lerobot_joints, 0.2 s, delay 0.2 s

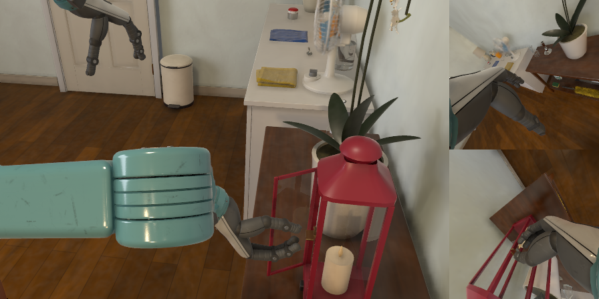R joints -48 117 27 123 32 -77 -57, 489 -488 201, 69 -72 0, 0 0 -100, 18, tips 15 32 124, 24 65 125, 6 65 125. L joints 127 0 -82 83 82 -97 82, 467 -72 421, 0 0 -100, -100 0 0, 96, tips 15 12 123, 21 -106 124, 4 -106 125. Torso joints 301. Camera -4 -759 713, 64 56 -52, 65 -76 0
{"right_j1.pos": -48.0, "right_j2.pos": 117.2, "right_j3.pos": 27.4, "right_j4.pos": 123.2, "right_j5.pos": 31.9, "right_j6.pos": -77.0, "right_j7.pos": -57.0, "right_grip.pos": 19, "right_thumb_x.pos": 15.4, "right_thumb_y.pos": 31.5, "right_thumb_z.pos": 124.0, "right_index_x.pos": 23.7, "right_index_y.pos": 64.8, "right_index_z.pos": 125.1, "right_middle_x.pos": 6.0, "right_middle_y.pos": 64.6, "right_middle_z.pos": 124.8, "left_j1.pos": 127.5, "left_j2.pos": 0.3, "left_j3.pos": -82.4, "left_j4.pos": 83.2, "left_j5.pos": 82.1, "left_j6.pos": -96.6, "left_j7.pos": 82.0, "left_grip.pos": 100, "left_thumb_x.pos": 15.2, "left_thumb_y.pos": 12.0, "left_thumb_z.pos": 123.1, "left_index_x.pos": 21.2, "left_index_y.pos": -105.7, "left_index_z.pos": 124.2, "left_middle_x.pos": 4.1, "left_middle_y.pos": -106.2, "left_middle_z.pos": 125.3, "t1.pos": 300.6}

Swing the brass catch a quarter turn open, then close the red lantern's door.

{"right_j1.pos": -47.3, "right_j2.pos": 116.3, "right_j3.pos": 26.6, "right_j4.pos": 119.7, "right_j5.pos": 31.8, "right_j6.pos": -73.6, "right_j7.pos": -59.4, "right_grip.pos": 16, "right_thumb_x.pos": 15.5, "right_thumb_y.pos": 35.1, "right_thumb_z.pos": 122.6, "right_index_x.pos": 23.2, "right_index_y.pos": 62.4, "right_index_z.pos": 124.6, "right_middle_x.pos": 6.0, "right_middle_y.pos": 62.4, "right_middle_z.pos": 124.3, "left_j1.pos": 127.5, "left_j2.pos": 0.3, "left_j3.pos": -82.4, "left_j4.pos": 83.2, "left_j5.pos": 82.1, "left_j6.pos": -96.6, "left_j7.pos": 82.0, "left_grip.pos": 100, "left_thumb_x.pos": 15.2, "left_thumb_y.pos": 12.0, "left_thumb_z.pos": 123.1, "left_index_x.pos": 21.2, "left_index_y.pos": -105.7, "left_index_z.pos": 124.2, "left_middle_x.pos": 4.1, "left_middle_y.pos": -106.2, "left_middle_z.pos": 125.3, "t1.pos": 300.6}
